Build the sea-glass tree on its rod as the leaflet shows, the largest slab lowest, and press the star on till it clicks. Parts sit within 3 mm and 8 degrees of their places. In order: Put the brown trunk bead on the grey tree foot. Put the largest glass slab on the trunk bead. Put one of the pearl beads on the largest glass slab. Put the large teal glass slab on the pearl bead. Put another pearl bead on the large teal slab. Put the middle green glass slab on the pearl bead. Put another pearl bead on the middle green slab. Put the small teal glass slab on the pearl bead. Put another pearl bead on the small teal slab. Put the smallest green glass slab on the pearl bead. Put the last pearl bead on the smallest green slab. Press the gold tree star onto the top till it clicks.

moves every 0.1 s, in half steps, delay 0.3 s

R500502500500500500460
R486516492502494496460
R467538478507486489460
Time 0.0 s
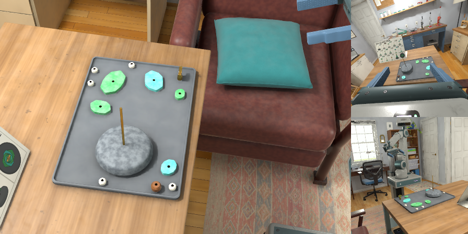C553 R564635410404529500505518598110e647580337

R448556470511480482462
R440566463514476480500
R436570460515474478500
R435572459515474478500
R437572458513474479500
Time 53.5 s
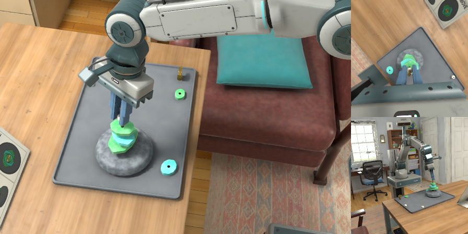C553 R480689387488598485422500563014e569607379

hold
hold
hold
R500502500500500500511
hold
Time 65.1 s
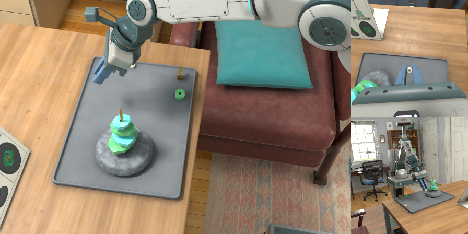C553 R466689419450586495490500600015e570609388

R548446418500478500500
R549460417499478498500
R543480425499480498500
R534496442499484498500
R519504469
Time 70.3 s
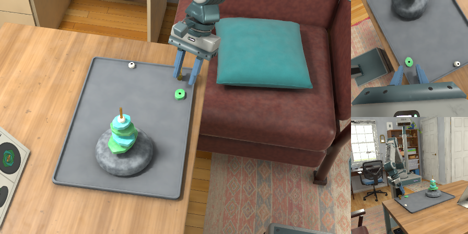C553 R513709435481593468414500550034e585608412

R499516498
hold
hold
R500502500
R500502500500500500466
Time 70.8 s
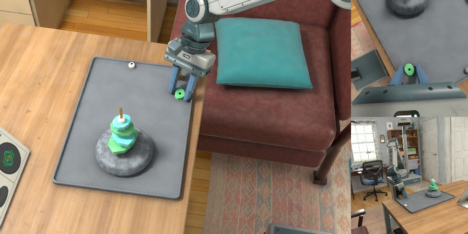C553 R511716432481593468415500552034e582611412

hold
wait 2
R497484495
R489454485500498500500
R478432469500494500500
R465428451500490500500
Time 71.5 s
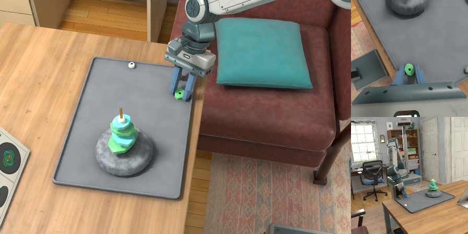C553 R511715432481593468415500552026e582610412

R456428438500488500500
R453428433500488500500
R454428432500490500500
R455430433500490500500
R454430434500488500500e490496474
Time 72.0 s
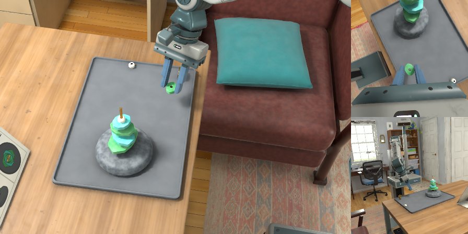C553 R503697421483593467411500546026e582604402

R454432434499488498500
R451440429497488499500
R447454422498488501500
R449472426500488500500
R457490437500490500500
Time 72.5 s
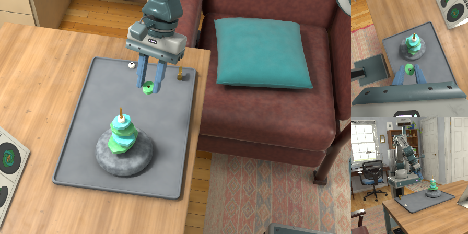C553 R489676401487593465406500535026e578604394

R472500458
R487502482
hold
hold
R500506504
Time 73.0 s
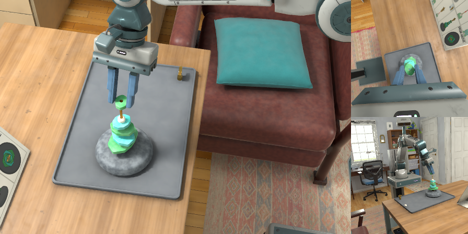C553 R480673387490593464404501528026e571608389

R501508506
R503512505
R501514502
R500518500
R500522500500498500500
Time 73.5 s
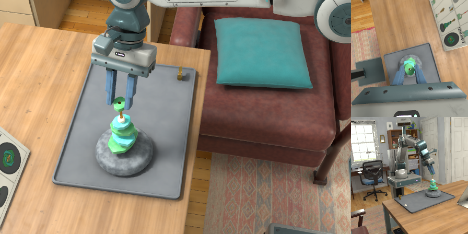C553 R480673388490593464404500529026e571608389

R500528500
R500534500
R501532502
R501524502
R500514500
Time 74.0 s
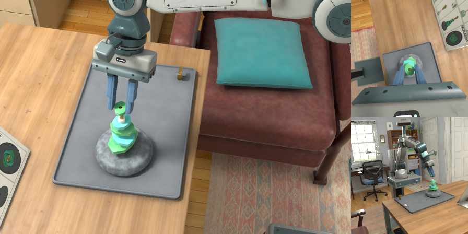C553 R480679388490593464404500528026e570609390

hold
hold
hold
R500502500500500500510
hold
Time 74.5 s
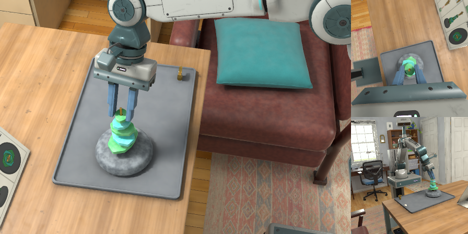C553 R480683388490593464404500528026e570610390

hold
hold
R505492518500502500500
R511478547
R514480573500510500500
R509504585500526500500
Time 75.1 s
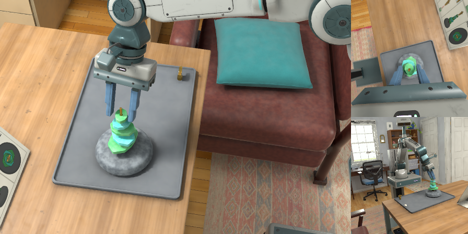C553 R481682389490593464404500528036e570610390

R504528585500536500500
R503538586498538501500
R502540589499538503500
R502540589501540502500
R502540589500540500500
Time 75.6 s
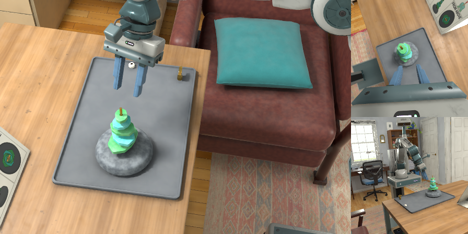C553 R482683408483593467411500546036e573611398

R502540589500538500500
R500540590500538500487
R501540587501538502500
R502540589501540502500
R502540589501540502500
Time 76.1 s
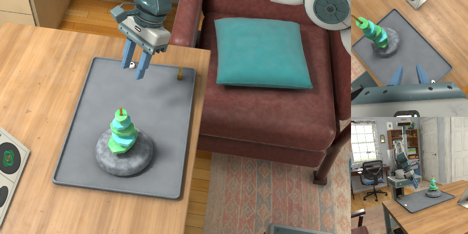C553 R483693432472592474434500575036e572616406

R502536580500534500500
R502530564500528500500
R500520541501518502500
R501510518501508502500
hold
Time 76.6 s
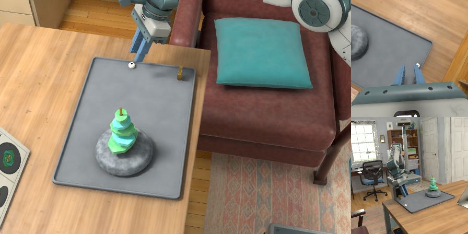C553 R483703454465592485462501593023e571625413

hold
R484524495
R470546492
R474554491
R488542495
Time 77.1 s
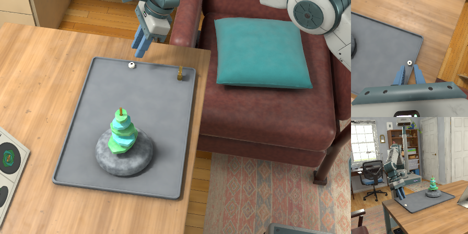C553 R483705458463592488468500595023e570627413

R496522498
hold
hold
hold
hold
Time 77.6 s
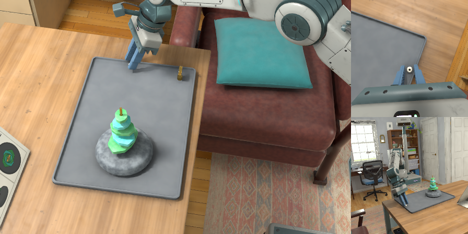C553 R478714456463592488468500595023e566633414

R502500499
R504500491
R505502485
R507502480e509478495
R506504483
R502506492
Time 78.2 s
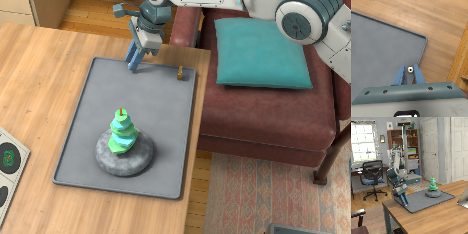C553 R479714455463592488468500595024e567631413

R498512501
hold
hold
hold
hold
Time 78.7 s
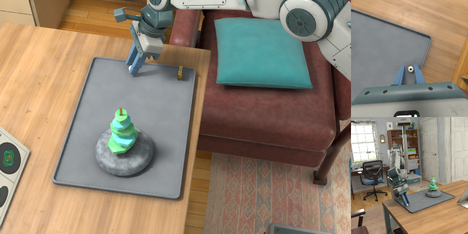C553 R479716453463592488468500595023e567630413

R501502502500500500477
hold
R500502500
hold
R500498496
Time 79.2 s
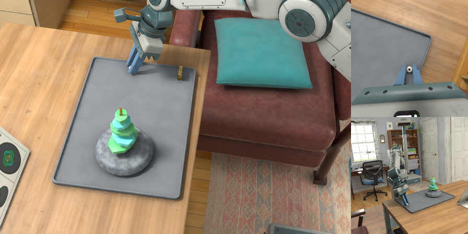C553 R479715453463592488468500595015e568630413

R500472484
R501444465
R504432438
R506438414500498500500
R504442401
R504442401499498498500
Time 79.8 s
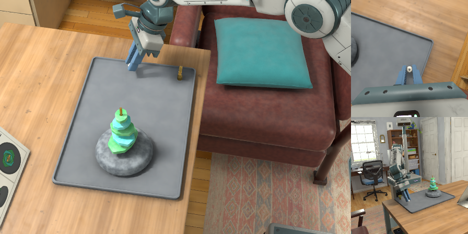C553 R480706446463592488468500595015e570621408

R504442401499498498500
R505444400
R505444400500498500500
R505442403
R505442403499498498500
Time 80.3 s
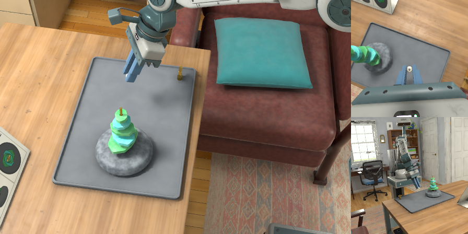C553 R481690419463592487466500594015e576604391

R503444404499496498500
R502454418
R502466439
R503484469
R501496490
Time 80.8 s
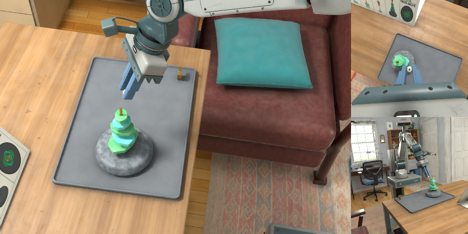C553 R482675394464592486464500593015e583595377

R500502500
hold
R499502498
R489506493
R480510486
R484514488
